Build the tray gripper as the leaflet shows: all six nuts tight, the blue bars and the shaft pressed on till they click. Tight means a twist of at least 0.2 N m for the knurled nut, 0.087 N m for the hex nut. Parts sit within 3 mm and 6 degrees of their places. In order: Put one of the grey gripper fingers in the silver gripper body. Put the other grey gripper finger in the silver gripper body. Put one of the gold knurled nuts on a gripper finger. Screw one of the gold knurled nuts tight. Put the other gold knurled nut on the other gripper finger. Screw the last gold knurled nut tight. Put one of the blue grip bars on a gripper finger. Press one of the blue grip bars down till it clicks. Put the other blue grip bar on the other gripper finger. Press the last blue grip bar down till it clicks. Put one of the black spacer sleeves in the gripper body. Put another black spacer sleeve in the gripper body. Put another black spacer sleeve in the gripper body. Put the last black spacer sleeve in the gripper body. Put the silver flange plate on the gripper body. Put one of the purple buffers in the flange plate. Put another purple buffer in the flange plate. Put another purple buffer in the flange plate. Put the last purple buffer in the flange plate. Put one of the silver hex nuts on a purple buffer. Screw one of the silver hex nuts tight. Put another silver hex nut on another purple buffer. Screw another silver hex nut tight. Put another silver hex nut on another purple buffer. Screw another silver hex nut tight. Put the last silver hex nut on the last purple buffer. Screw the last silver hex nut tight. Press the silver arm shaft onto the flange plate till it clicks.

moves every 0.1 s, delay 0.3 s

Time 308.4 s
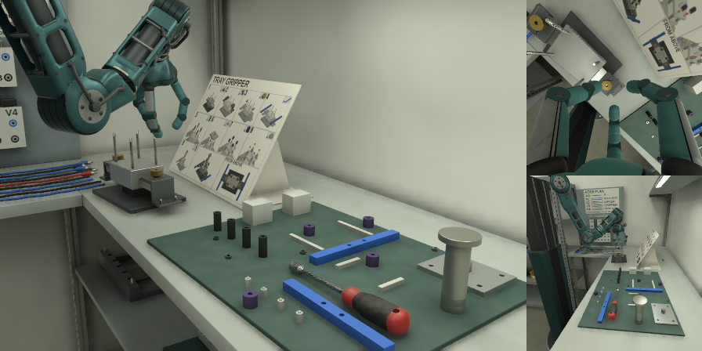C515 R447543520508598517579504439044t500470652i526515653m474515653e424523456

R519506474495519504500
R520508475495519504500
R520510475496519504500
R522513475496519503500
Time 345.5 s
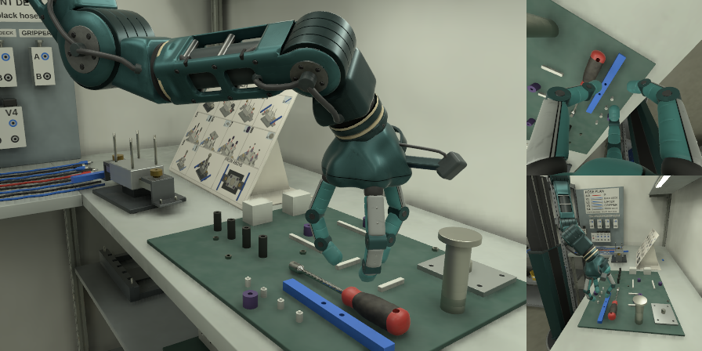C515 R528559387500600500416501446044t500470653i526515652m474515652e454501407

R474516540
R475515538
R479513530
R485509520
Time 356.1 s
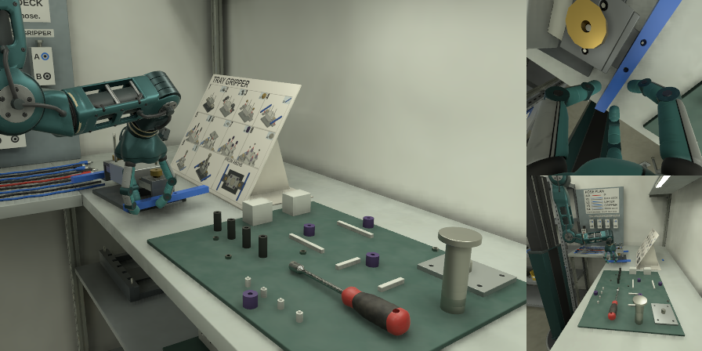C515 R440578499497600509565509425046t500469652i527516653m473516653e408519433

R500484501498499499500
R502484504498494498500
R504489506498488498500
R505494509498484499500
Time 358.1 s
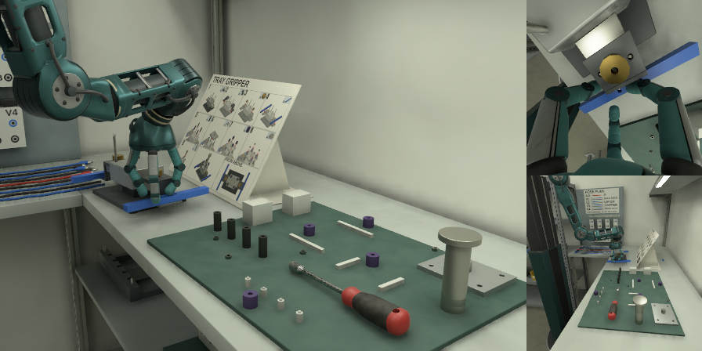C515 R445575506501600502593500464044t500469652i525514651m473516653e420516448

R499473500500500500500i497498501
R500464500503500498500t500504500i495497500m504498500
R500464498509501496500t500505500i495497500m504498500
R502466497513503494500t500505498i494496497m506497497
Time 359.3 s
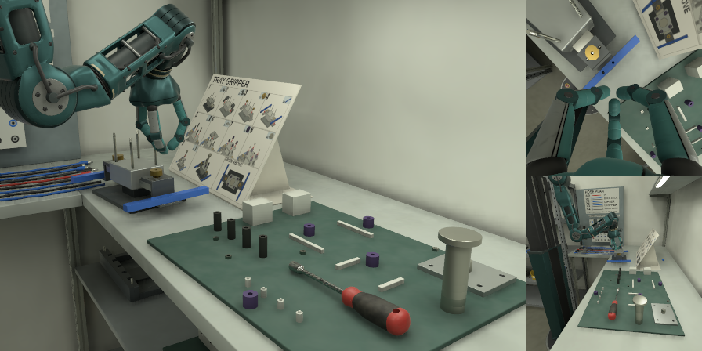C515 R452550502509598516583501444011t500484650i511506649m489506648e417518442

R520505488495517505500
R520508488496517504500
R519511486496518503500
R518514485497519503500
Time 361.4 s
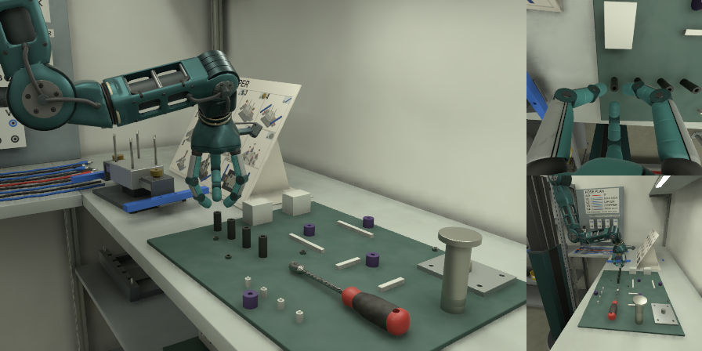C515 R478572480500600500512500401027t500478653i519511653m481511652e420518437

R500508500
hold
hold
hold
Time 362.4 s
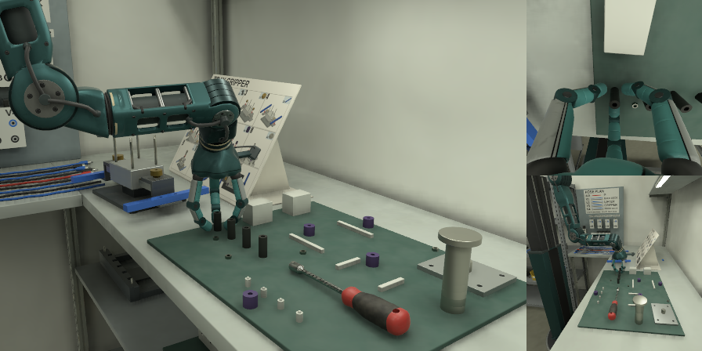C515 R478582480500600500516500401025t500479653i518510653m482510652e420518437

Rt500505500i495497500m504498500
Rt500505500i495497500m504497500
Rt500501500i498499499m501500500
Rt500504497i494497496m505497497
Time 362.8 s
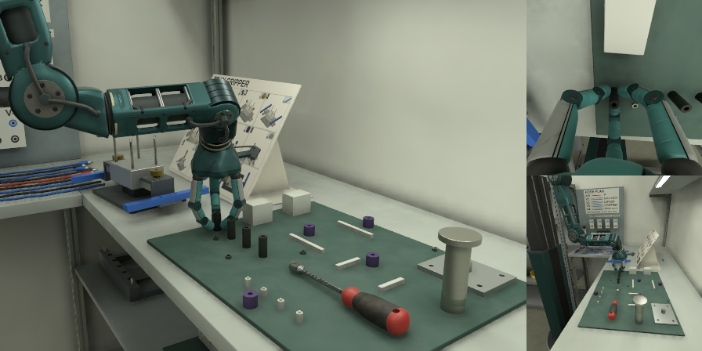C515 R478581480500600500515500401013t500485653i512507653m486508653e420518437

Rt500507496i490494494m509495495
Rt500510495i487493492m511493493
Ri488493493
Rt500508496i490494494m508495495
Rt500506497i492495496m506496497
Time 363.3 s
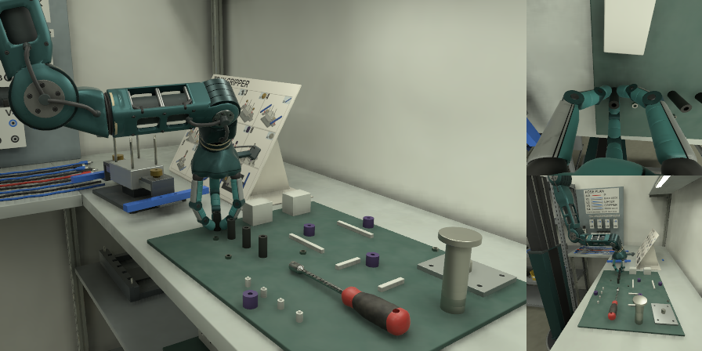C515 R478582480500600500515500401011t500487652i511507653m488507652e420518437

hold
R500499500
R500492500
R500484500
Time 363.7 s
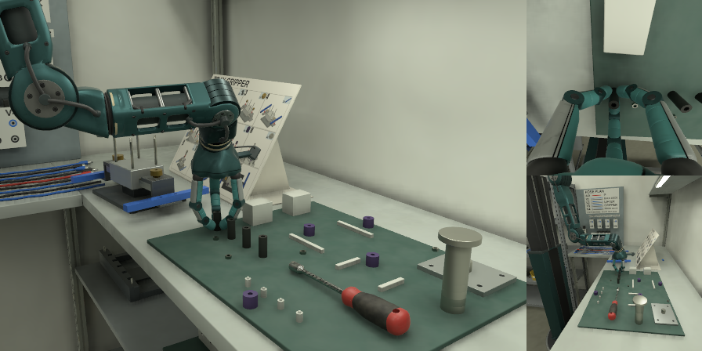C515 R478582480500600500515500401010t500487652i511506652m488507652e420518437

R500474500
R499465500
R498456502500499500500
R495450507499498500500t500507497i491494495m508495496
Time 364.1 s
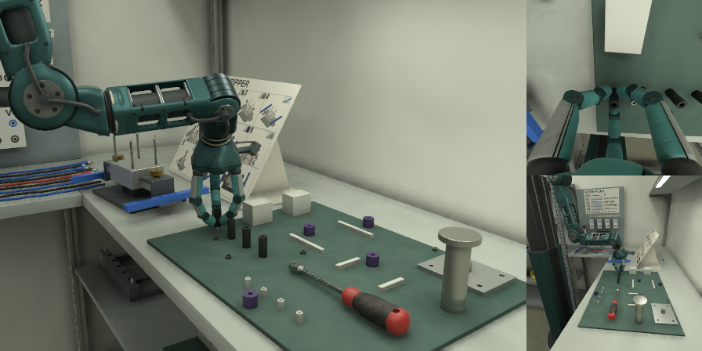C515 R478578480500600500516500401010t500487652i511506653m488507652e420518437

R486454519499495500500t500508496i490494494m509495495
R477463530500492501500t500509495i489493493m510494494
R471470537500489501500t500509496
R470473539500489501500i489493494
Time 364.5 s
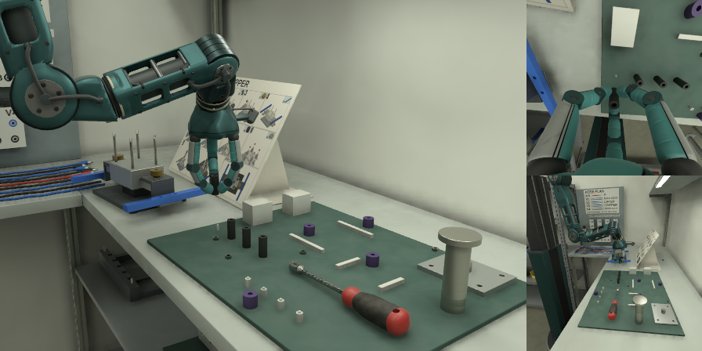C515 R477561481501600500517500401010t500487652i511506653m488507652e421518438

R469478540500489501500
R470482540500490501500
R471486540500490500500
R472490540501491500500
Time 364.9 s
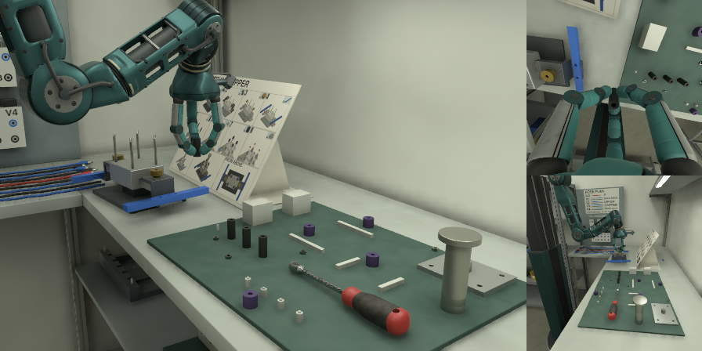C515 R467547495501600500530500405010t500487652i511506652m488507652e423517443

R472493539501491501500
R473495538500492501500
R473497538500492500500
R474498537501492500500
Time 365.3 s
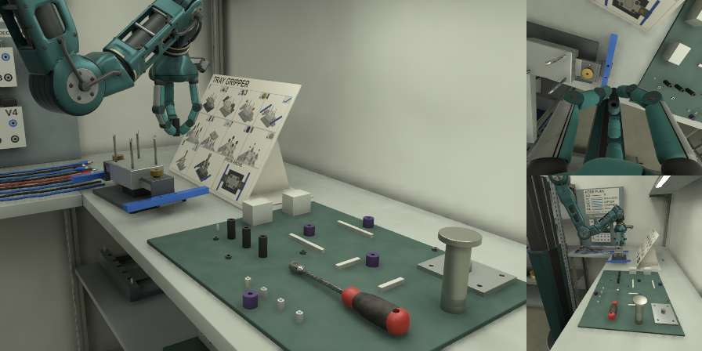C515 R455541512501600500543499410010t500487652i511506652m488507652e424515452

R478498530501493501500
R484498522501495501500
R492498512t500508496i491494495m507495496
R497499504t500507497i493494496m505496497
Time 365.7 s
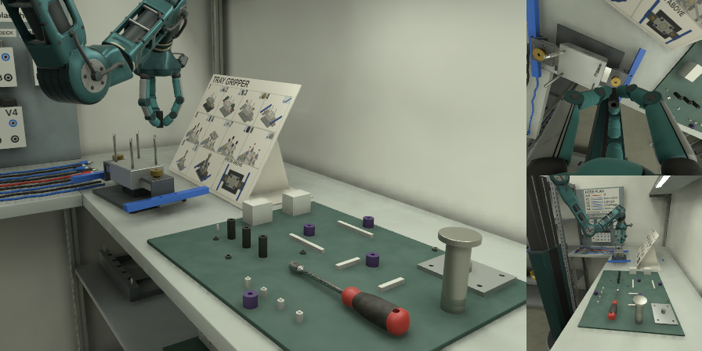C515 R444540528501600499554499416010t500487652i511506652m488507652e424512462

Ri493494496m506496497
Ri493494496m506496497
R501501500i493494496m506495497
R502507500i493494496m506495497
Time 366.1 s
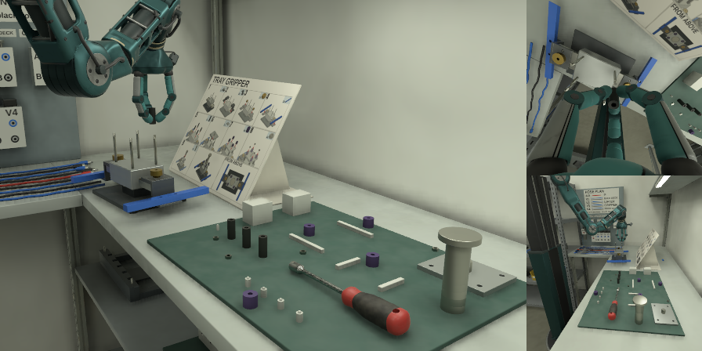C515 R439539534500600500557500418010t500487652i511506653m488507652e423510466

R502513500i493494496m506495497
R502514500i493494496m506495497
R501512500i493494496m506495497
R500509500i493494496m506495497
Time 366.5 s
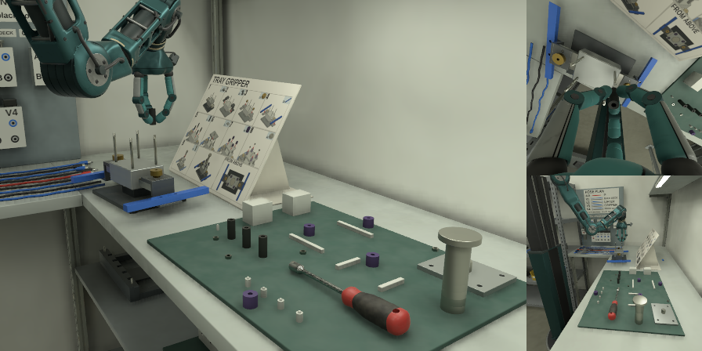C515 R439540534500600500557500418010t500487653i511506653m488507652e423510466

R500507500i493494496m506495497
R500504500i493494496m506495497
Ri493494496m506495497
Ri493494496m506495497
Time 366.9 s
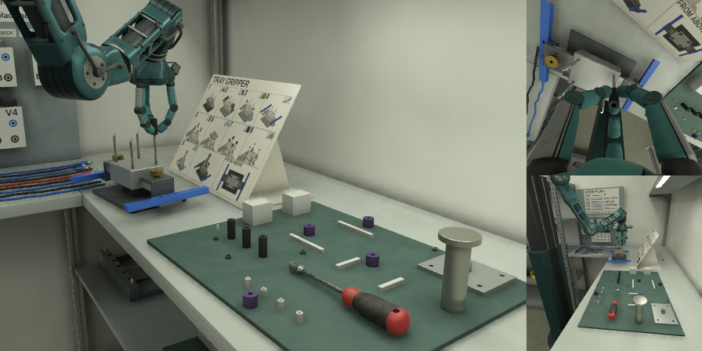C515 R440545534500600500557500418010t500487653i511506653m488507652e423511464

Ri493494496m506495497
R500501500i493494496m506495497
R500507500i493494496m506495496
R500515500i493494496m506495496
R500522500i493494496m506495496
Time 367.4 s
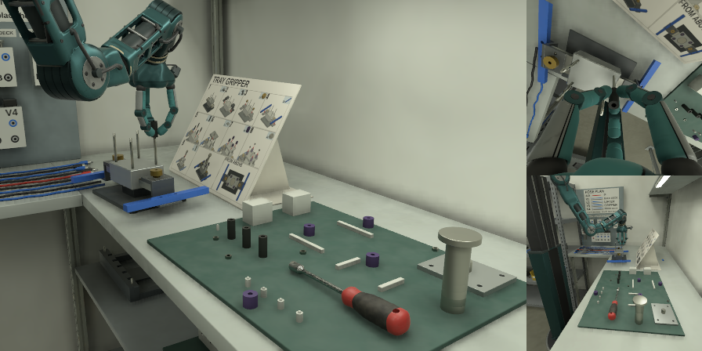C515 R440546534500600500557500418010t500487653i511506653m488507652e423511464

R500525500i493494496m506495497
R500525499i493494496m506495497
R500523499i493494496m506495497
R500518500i493494496m506495497
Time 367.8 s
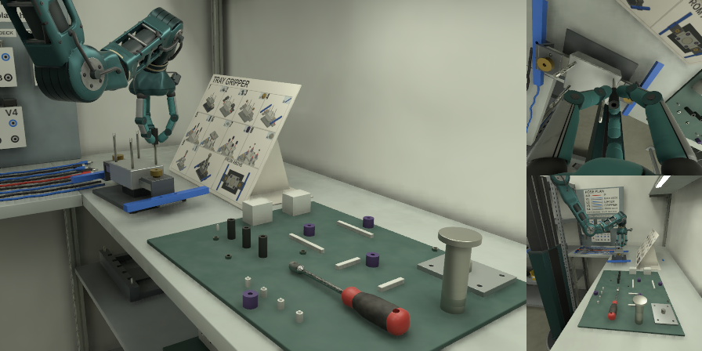C515 R440552534500600500557500418010t500487653i511506653m488507652e422512463

R500511500i493494496m506495497
R500505500i493494496m506495497
Ri493494496m506495497
Ri493494496m506495497
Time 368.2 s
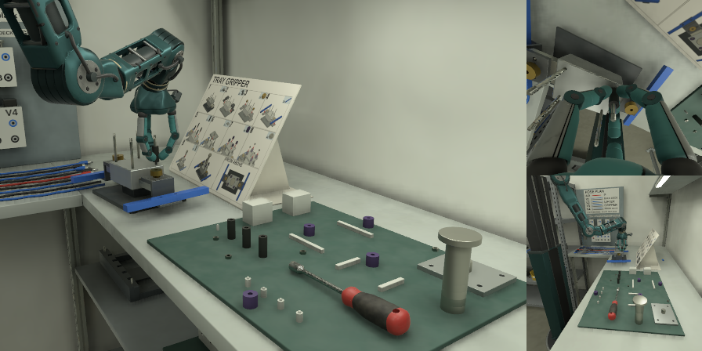C515 R440561534500600500557500418010t500487653i511506653m488507652e421512461

Ri493494496m506495497
Rt500505497i495495497m505496497
Rt500502499i498498499m502499499
Rt500499500i501500500m499500500
Rt500499500i501501500m499501500
Rt500498500i502501500m498501500
Rt500498500i502501500m498501500
Rt500494500i506503500m495503500
Rt500493500i506504500m495503500
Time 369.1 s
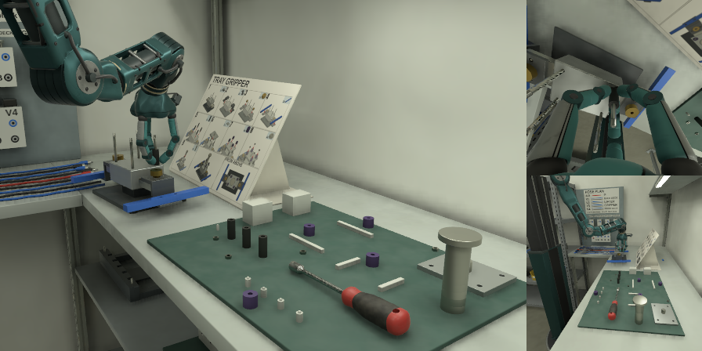C515 R440562534500600500557500418014t500485653i513507653m486508653e421513461

Rt500495500
hold
hold
hold
R500489500
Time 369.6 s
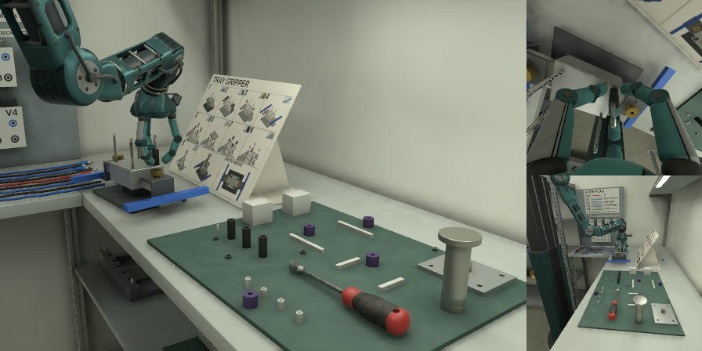C515 R440563534500600500557500418026t500478653i518511653m482511652e421513461

R500477500
R500465501
R501458499
R504456493
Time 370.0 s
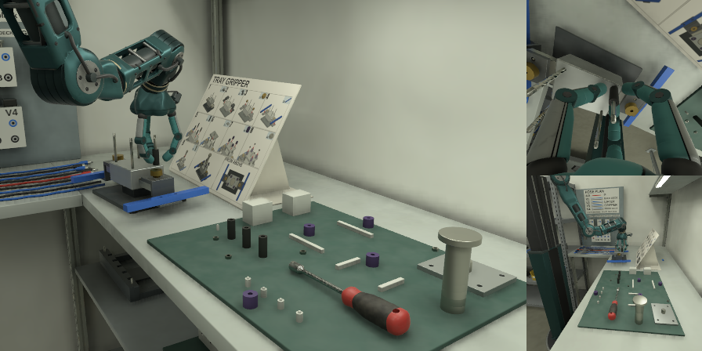C515 R440560534500600500557500418028t500478653i519511653m481511653e421513461

R510463484499501500500
R520479471499503500500
R529495458500504500500
R532504451500504500500
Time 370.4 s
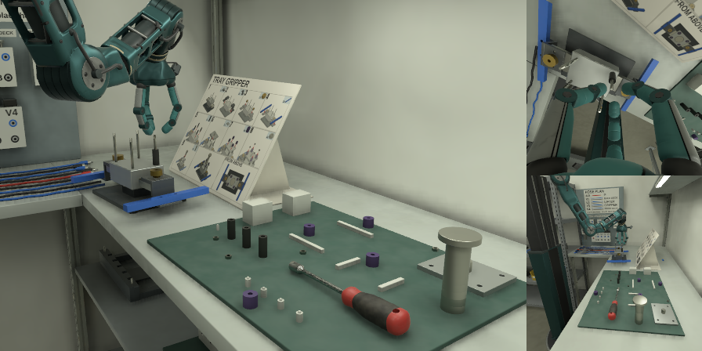C515 R441543532500600501557500418028t500478653i519511653m481511653e423511463

R532505451499504500500
R532507453499504500500
R531511455499503500500
R530516458499503500500
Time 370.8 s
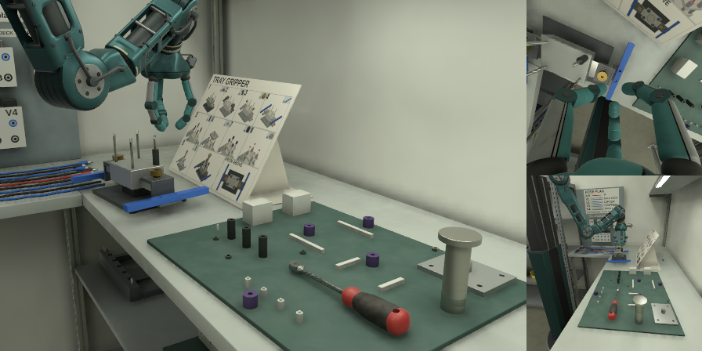C515 R452540515500600501553501415028t500478653i519511653m481511653e425514456

R529519461499504500500
R528522464499504500500
R526524467500504499500
R525527469500503499500
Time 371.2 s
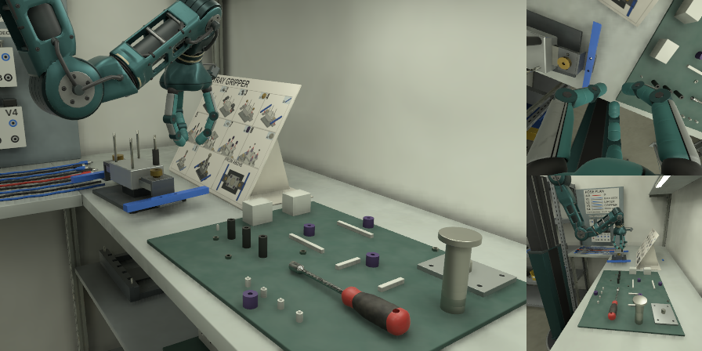C515 R465545497500600501548501412028t500478653i519511653m481511653e425516446

R524528470499503500500
R525528470499503500500
R524527472500503499500
R520523476500503499500
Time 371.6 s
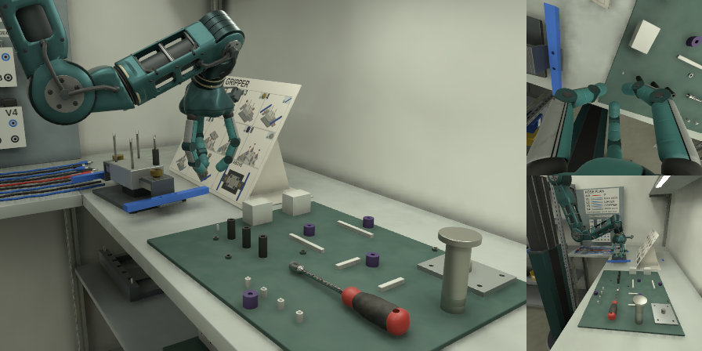C515 R476556483500600501544501410028t500478653i519511653m481511653e425517440

R515517482
R508509490
R503503496499501500500
hold
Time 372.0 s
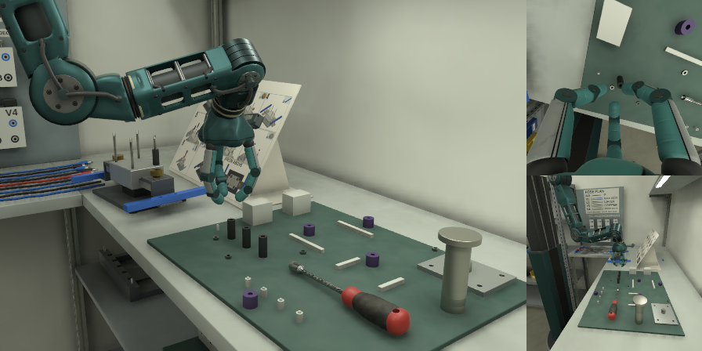C515 R485566472500600501540501408028t500478653i519511653m481511653e428516438

hold
hold
hold
R499509500
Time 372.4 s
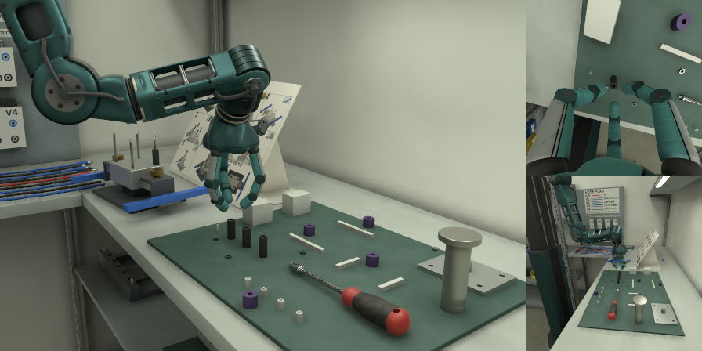C515 R486568470500600500539500408028t500478653i519511653m481511653e429516437

R498519500
R498526500
R499527500500500499500
R500522500
R500515500
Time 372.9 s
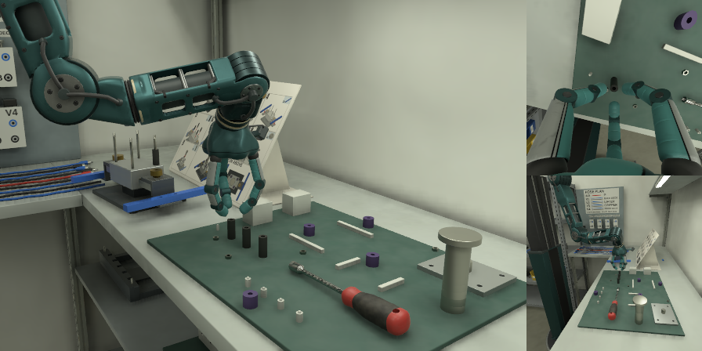C515 R486572470500600500539500408028t500478653i519511653m481511653e429516437

R501508500
R500503500
hold
hold
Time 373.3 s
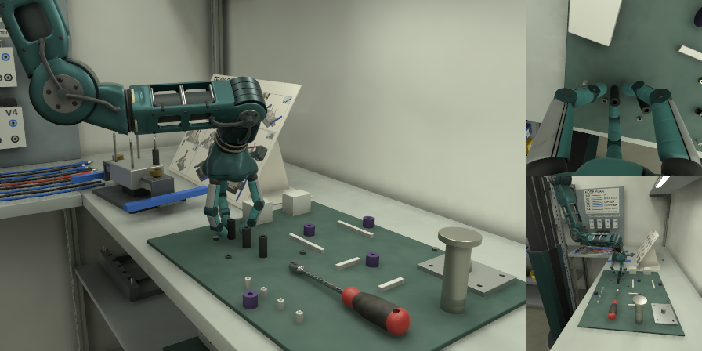C515 R485581470500600500539500408028t500478653i519511653m481511653e429516437

hold
Rt500503500i497498500m503499500
Rt500506500i495497500m504497500
hold
Rt500506500i494497500m505497500
Rt500506500i494497500m505497500
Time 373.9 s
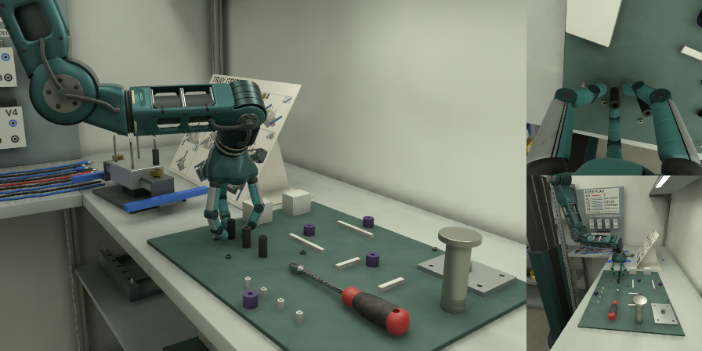C515 R485581470500600500539500408027t500478653i519511653m481511653e429516437

Rt500505500i494497500m505497500
Ri496498499m505497500
Rt500503498i495497497m504497497
Rt500507496i491495494m509495494
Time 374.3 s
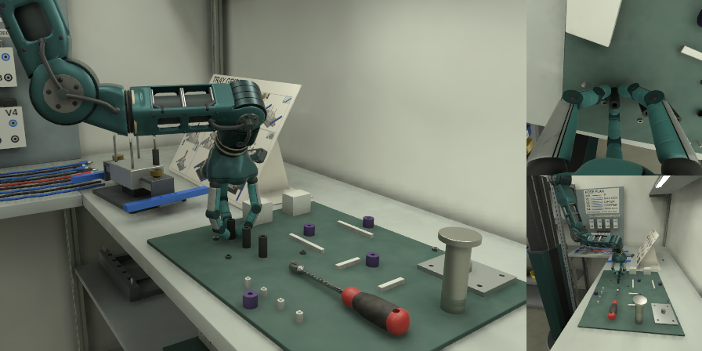C515 R485581470500600500539500408013t500486653i513507653m486508653e429516437

Rt500510495i487493492m512493492
Rt500509495
hold
Ri489494494m511494494
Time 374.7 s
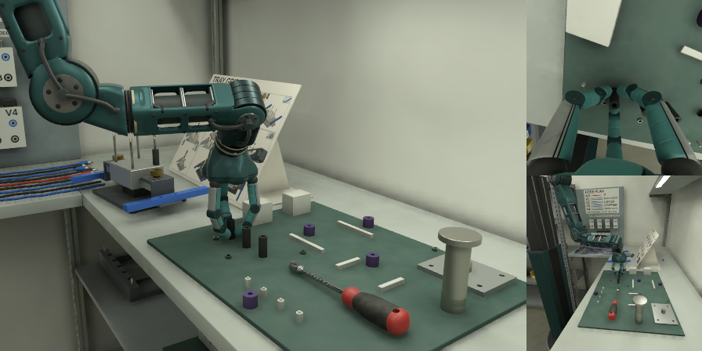C515 R485581470500600500539500408010t500487653i512507653m488507653e429516437

Rt500508496
hold
R500498500
R500492500
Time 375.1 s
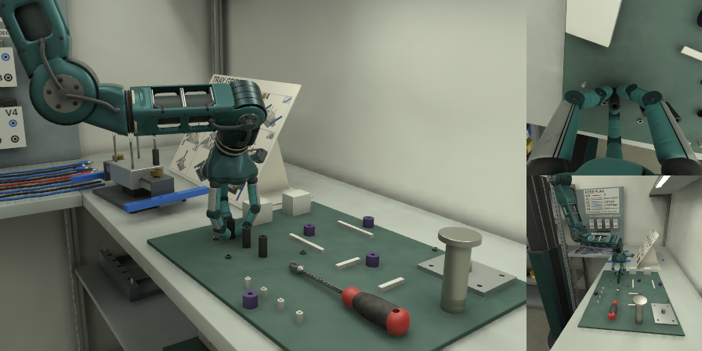C515 R485582470500600500539500408009t500488652i511506653m488507652e429516437

R500485500
R500476500
R499469501
R493462508500499500500
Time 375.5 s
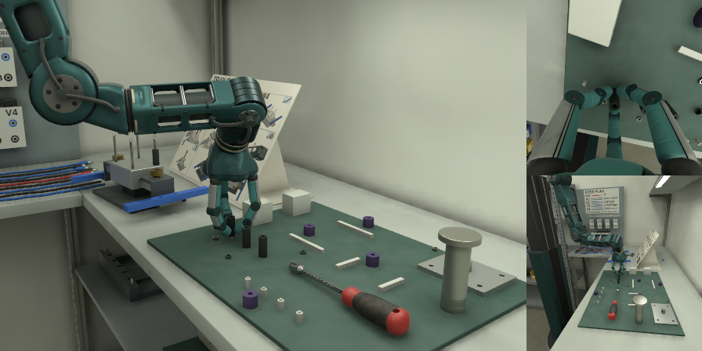C515 R486579470501600500539500408009t500488652i511506653m488507652e429516437

R486459517500498500500
R480459526500497500500
R477462531500497501500
R475464534500497501500
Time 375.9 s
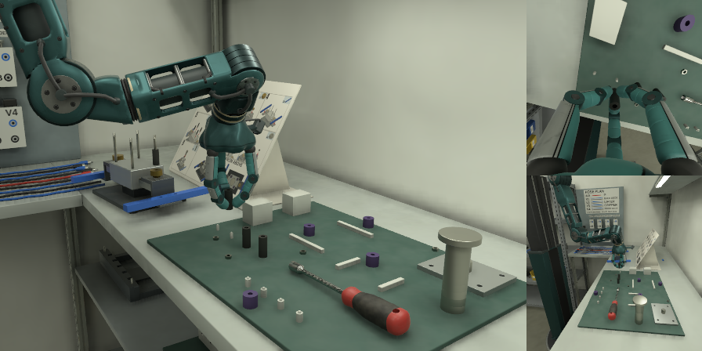C515 R484566472501600500540500408009t500488652i511506653m488507652e428516437

R474466535500497501500
R472471538500497501500
R471477541500497500500
R470486543501496500500
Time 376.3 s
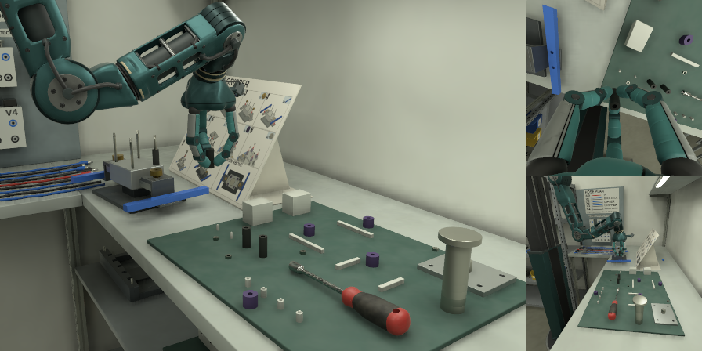C515 R474550485501600500544499410009t500488652i511506653m488507652e427516441

R469493544501496501500
R468497544501497501500
R469498543500497500500
R470499541500497500500
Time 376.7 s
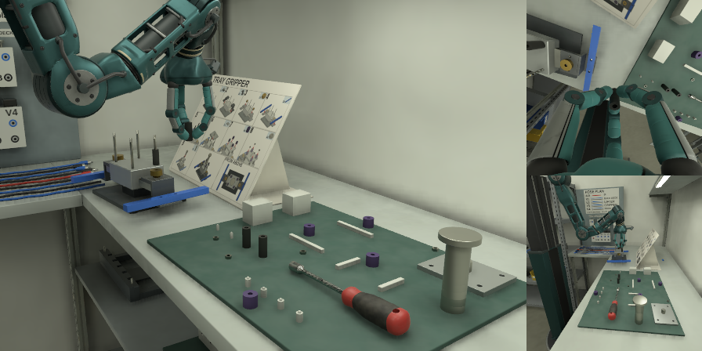C515 R462542502501600500548499412009t500488652i511506653m488507652e426515448

R470498539501497500500
R471498537501497500500
R471498536
R472498536501498501500
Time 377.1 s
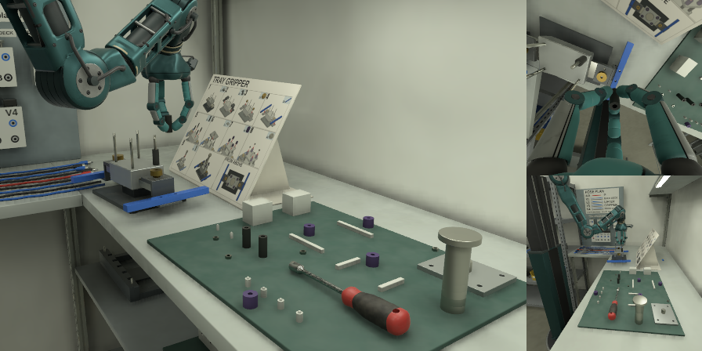C515 R449541520501600499552499415009t500488652i511506653m488507652e425513456

R472497536501498501500
R472497535501498500500
R472497534501498500500
R477498528501498500500
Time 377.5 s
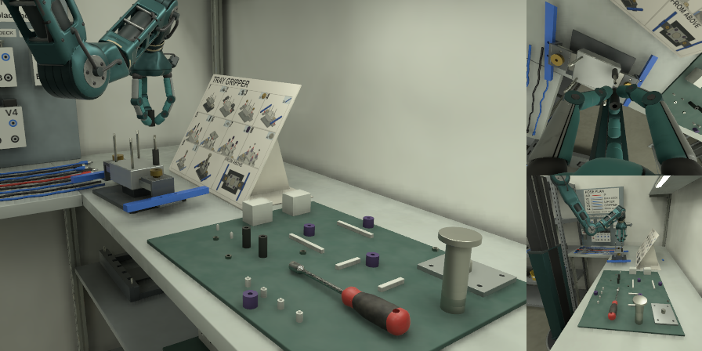C515 R437540535500600500555499416009t500488652i511506653m488507652e422511465

R483498521
R491499511500499500500t500507497i488495494m512493493
hold
hold
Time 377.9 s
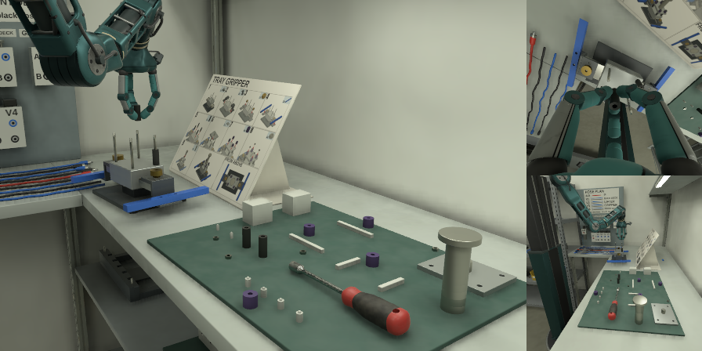C515 R427539548501600500557499418009t500488652i511506653m488507652e420506474

R501500499501500500500
hold
R500501500
R501507501
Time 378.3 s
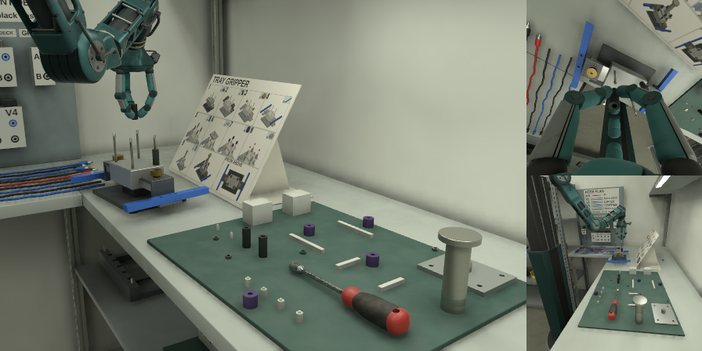C515 R426539550501600500558499418009t500488652i511506653m488507652e419505477

R503513501500500501500
R503514500
R502512500
R500510500
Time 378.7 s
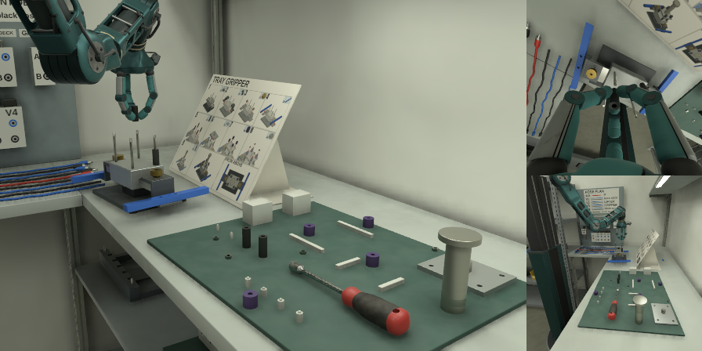C515 R426541550501600500558500418009t500488652i511506653m488507652e419505476

R500507500
R499504500
hold
hold
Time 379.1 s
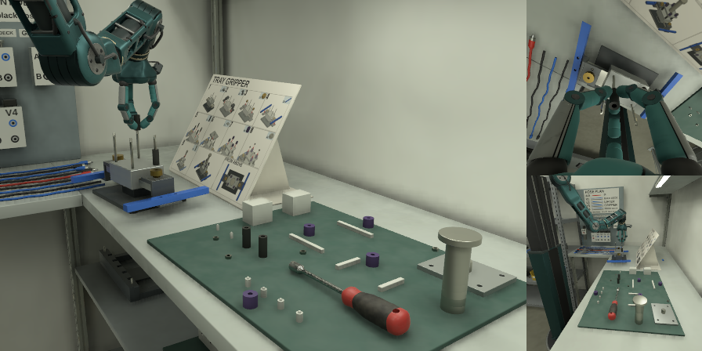C515 R427546550500600500557500418009t500488652i511506653m488507652e419506475

hold
R500507500i489495494
R500515500
R500522499
R500525499
